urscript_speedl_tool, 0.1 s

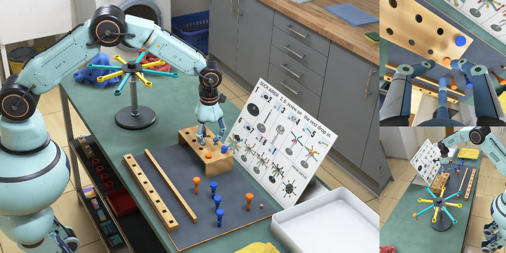R 63 1010 1414, -1 100 1, 43 1 -90, 36, tips 0 -26 147, 22 13 147, -23 13 147. Base. Camera 1158, 0 56 83, 100 0 0

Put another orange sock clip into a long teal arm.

speedl(in_tool([0.004, 0.045, 0.089, 0.01, 0.00, 0.09]), a=5)
rq_move(190)
set_thumb([0.000, 0.000, 0.000])
set_index([0.000, 0.000, 0.000])
set_middle([0.000, 0.000, 0.000])
set_base([0.000, 0.000, 0.00])
